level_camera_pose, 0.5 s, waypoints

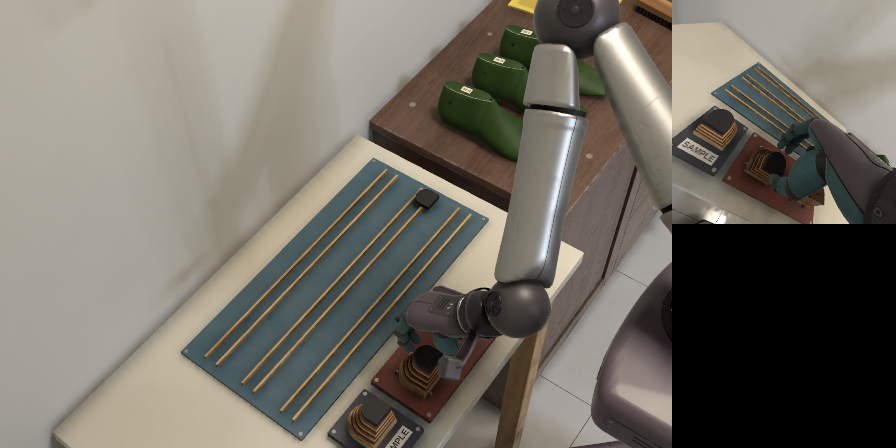R 63 1121 649, -1 100 1, -78 -2 62, 39, tips 15 20 124, 24 74 125, 6 74 125, -10 41 66, -21 39 59. Base. Camera 1211, -5 78 62, 100 6 0
R516780412499600501422498562039t500500500i500500500m500500500r500500500l500500500 B500500500

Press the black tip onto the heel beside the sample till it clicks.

R515783413499600501422498562038i499499500
